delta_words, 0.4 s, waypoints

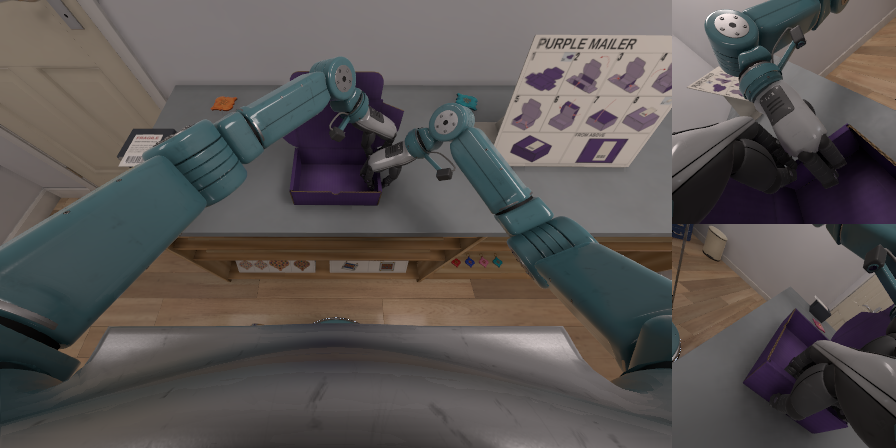R 111 489 367, -4 100 1, -99 -4 10, 8, tips 15 36 124, 21 58 125, 4 60 124. L 102 442 422, 2 100 0, -99 2 -10, 0, tips 14 -40 124, 21 -49 125, 4 -49 124. Base. Head 0 63. Camera 1281, 0 89 45, 100 0 0

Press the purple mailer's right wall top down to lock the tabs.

R right 0 tipaway 0 open 21t500486500i500512500m500513501 L left 5 down 12 tipleft 1 open 1t500497499i501500500m500500500 B500500500 E499499
